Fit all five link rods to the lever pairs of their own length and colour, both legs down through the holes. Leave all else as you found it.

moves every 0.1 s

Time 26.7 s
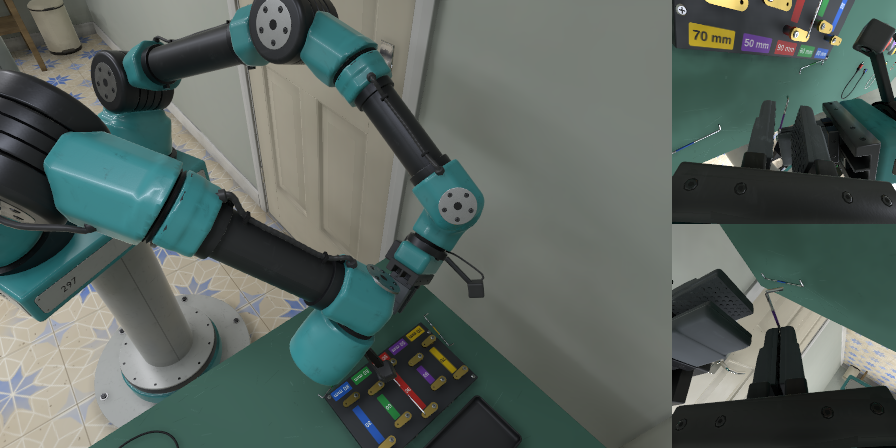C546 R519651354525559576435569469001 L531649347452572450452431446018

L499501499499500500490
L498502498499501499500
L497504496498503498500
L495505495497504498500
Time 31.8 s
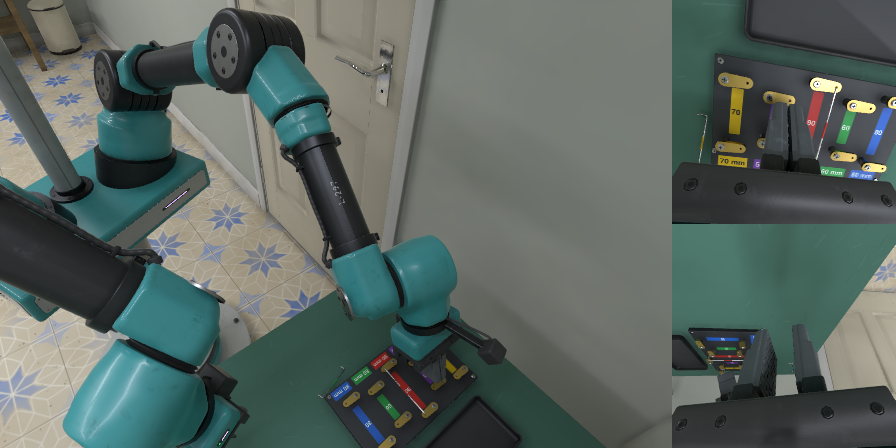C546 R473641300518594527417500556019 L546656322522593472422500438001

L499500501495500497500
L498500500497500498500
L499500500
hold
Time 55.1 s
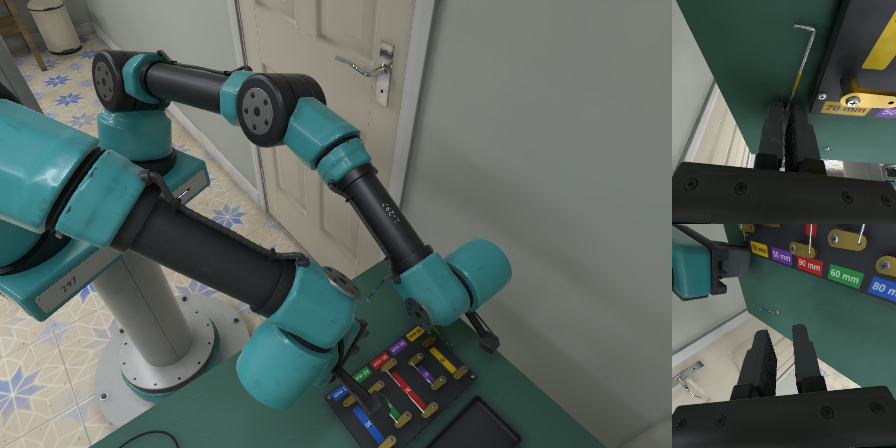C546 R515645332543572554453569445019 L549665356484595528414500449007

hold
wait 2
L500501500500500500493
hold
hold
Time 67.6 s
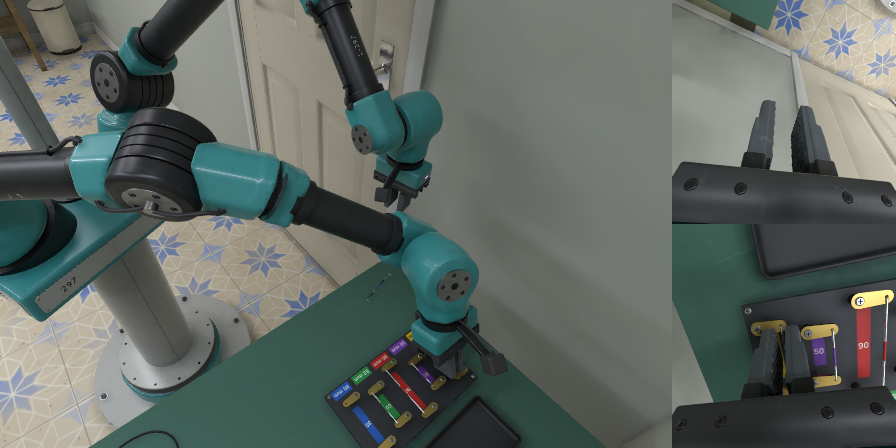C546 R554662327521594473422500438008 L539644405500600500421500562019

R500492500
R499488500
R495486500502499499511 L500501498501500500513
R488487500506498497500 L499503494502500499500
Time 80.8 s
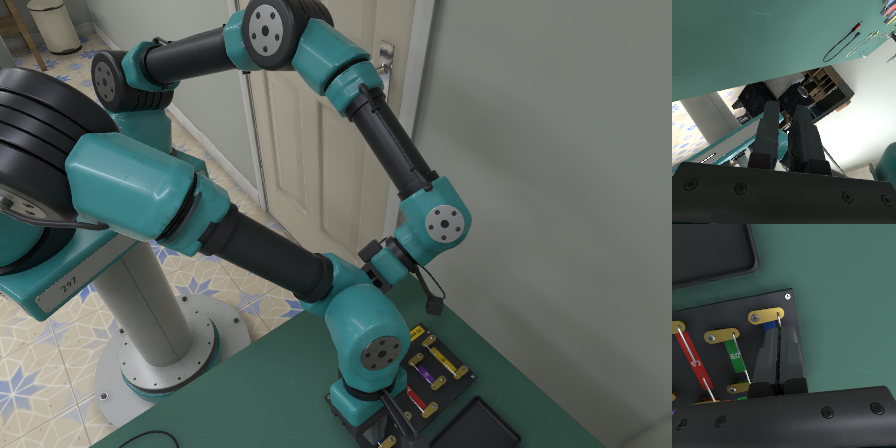C546 R521661302507596473422488438001 L512645346428559463479431431013

R500503500
R500503500
R500503500
R500503500
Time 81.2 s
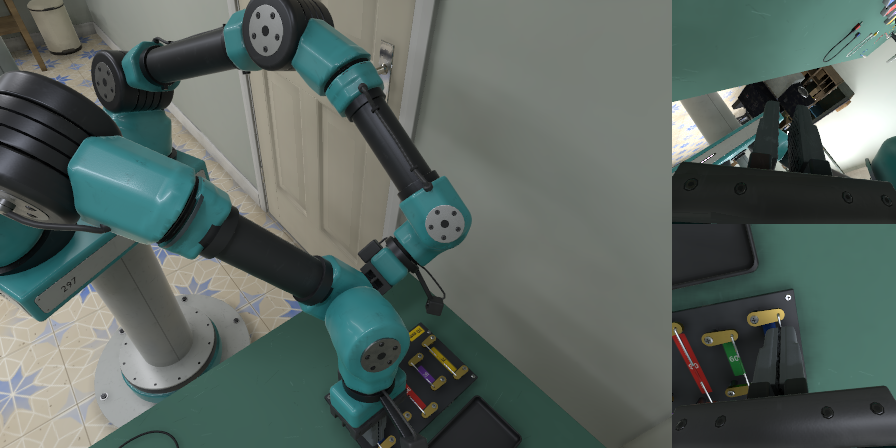C546 R521662302507596473422488438001 L512645346428559463479431431013

R500502500
hold
hold
R500501500500500500510
R500501500500500500508
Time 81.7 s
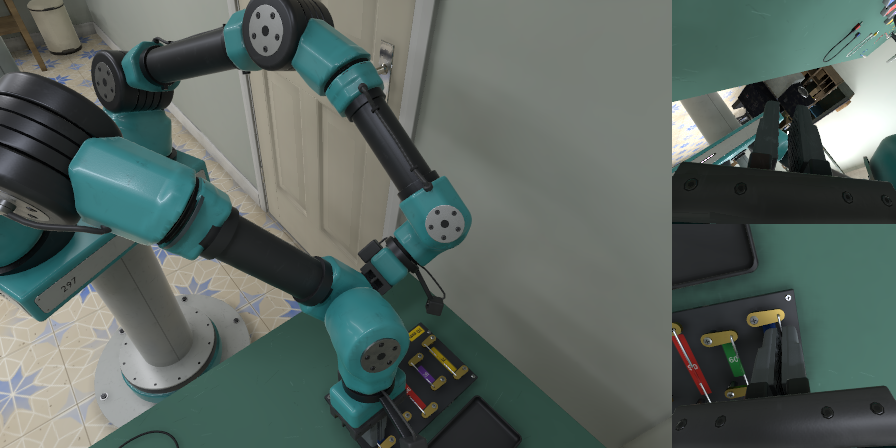C546 R521663302507596473422488438007 L512645346428559463479431431013

hold
hold
R500499500 L501500501
R500497500 L503500503501501497500
R501493501 L506500507503502494500
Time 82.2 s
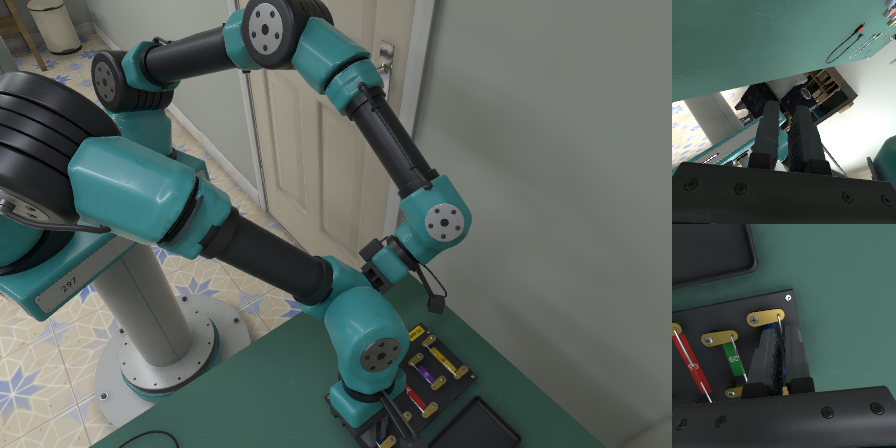C546 R521662302507596473422488438008 L513645347429561465476432430013

R501488501 L510500512505504490500
R498485503500500501540 L515501517507507486500
R490484507502501501540 L520500522508509481500
R482486512504501501540 L524499526509510477540
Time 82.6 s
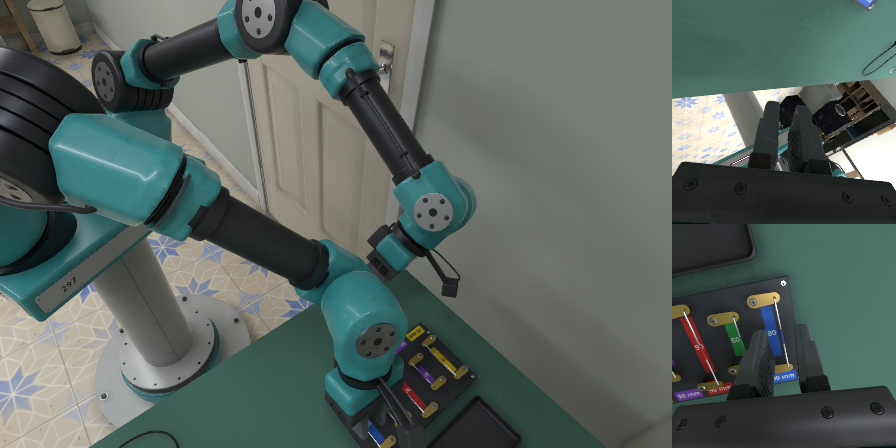C546 R518655304506597475422489438027 L521645356443580479454448428013

R472488517505501501534 L527499528509510474540
R463489521507501502500 L528499528508510473540
R457488524508501502500 L527498527507510474500
R454487527509501502500 L526498526506510475500
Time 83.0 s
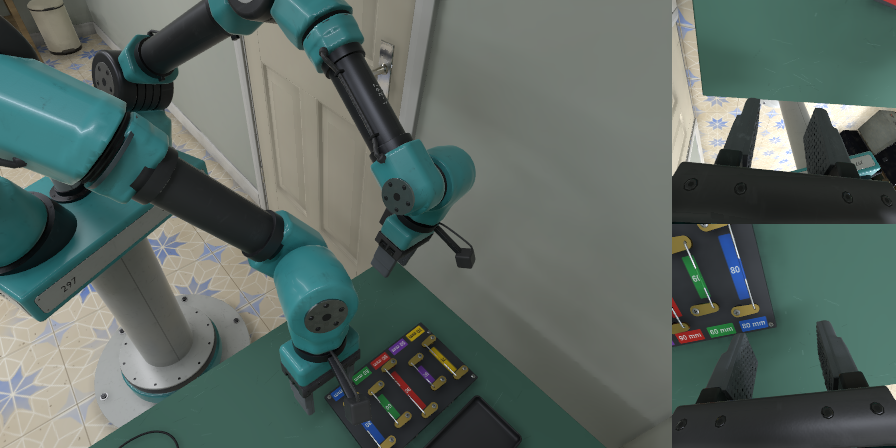C546 R501650314504599485421494438056 L533644368476597495429479433047

R454487528509501502500 L522498522505509478500
R455487526508501502500 L517498517503507483500
R461489522507501502500 L512498510501504488500
R469492518506501502500 L507499506501503493500
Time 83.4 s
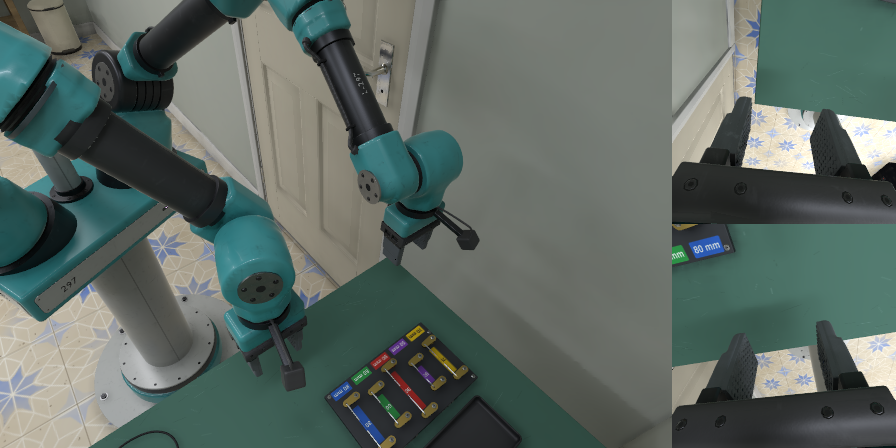C546 R483645325502600496421499439056 L540644374498600499421498439056

R479495512505501502500
R488497508
R495498503 L500501500
hold
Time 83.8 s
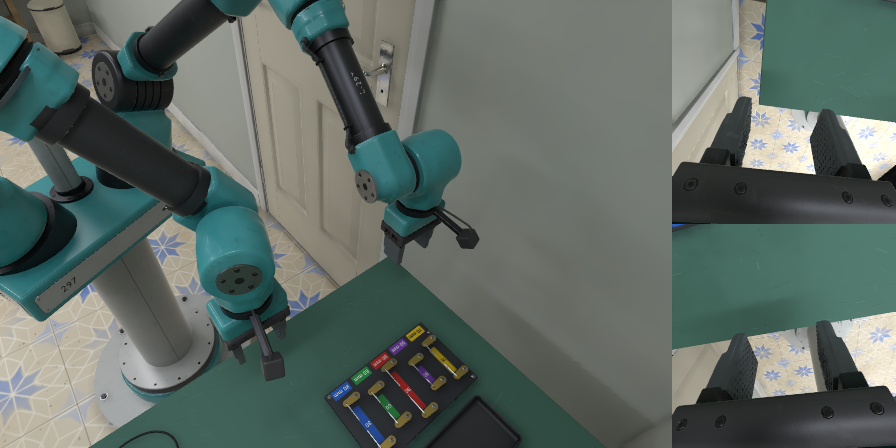C546 R479643328500600499420500440056 L540644374500600500420500440056

R500500500
hold
hold
hold
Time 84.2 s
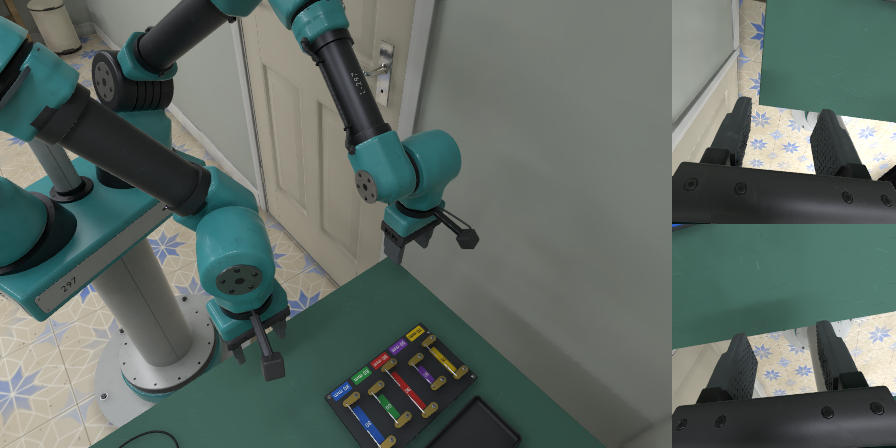C546 R479643328500600499420500440056 L540644374500600500420500440056

hold
hold
hold
hold
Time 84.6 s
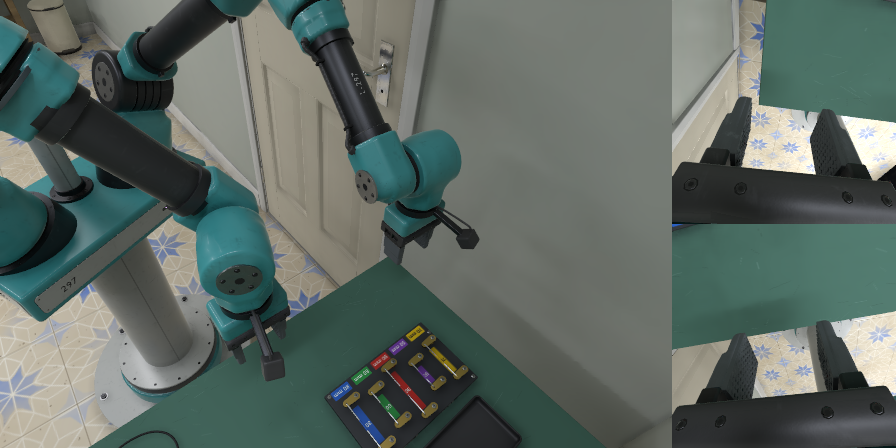C546 R479643328500600499420500440056 L540644374500600500420500440056

done
